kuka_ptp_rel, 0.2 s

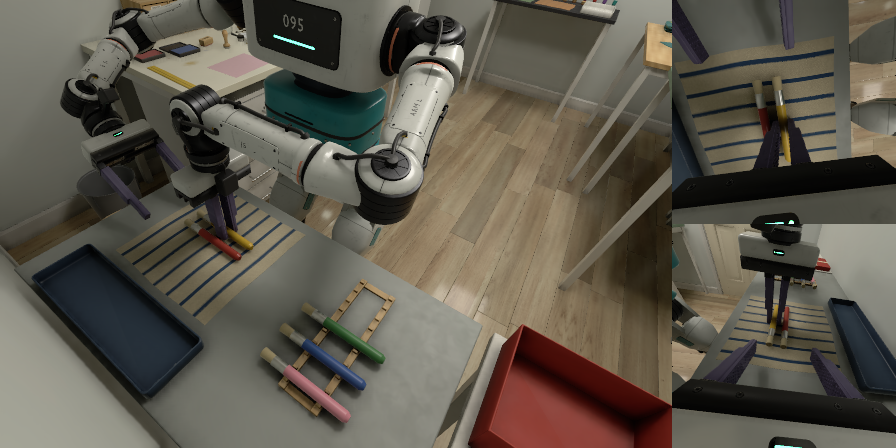R joints 51 61 -66 104 -58 53 -70, 427 -108 50, 1 84 -55, 100 -1 0, 100. L joints 75 18 -83 103 76 -95 -8, 396 21 17, 0 -1 -100, -100 1 0, 15. Torso joints 284. Base. Camera 671 448 523, -60 -37 -71, -57 82 6

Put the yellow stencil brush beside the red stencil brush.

L: GRIP(29.6)
